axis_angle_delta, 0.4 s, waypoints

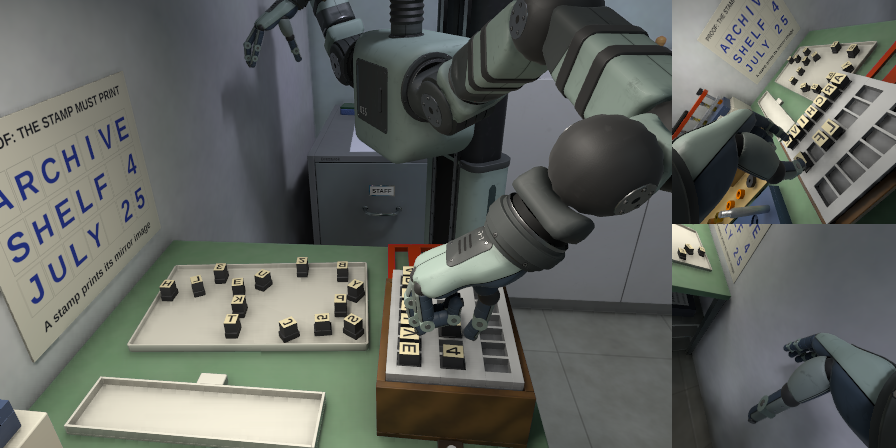R 282 -139 251, 0 0 -100, 100 0 0, 81, tips 13 -10 103, 18 89 104, 3 90 105, -11 90 102. L 331 599 117, -3 -6 -100, -84 54 0, 20, tips 13 -17 104, 13 -62 105, 5 -36 57, -8 -34 52. Base. Camera 547 906 425, -30 -83 -47, -93 37 -5

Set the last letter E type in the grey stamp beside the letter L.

right position: 0.0 0.0 0.0
left position: 5.2 -10.1 0.4; rotation: 0.06 -0.03 -1.00 24.5; gripper: 2.0; thumb: 0.0 0.1 0.0; index: 0.0 0.0 0.0; middle: 0.0 0.0 0.5; ring: 0.0 0.1 0.3
base: 0.0 0.0 0.0
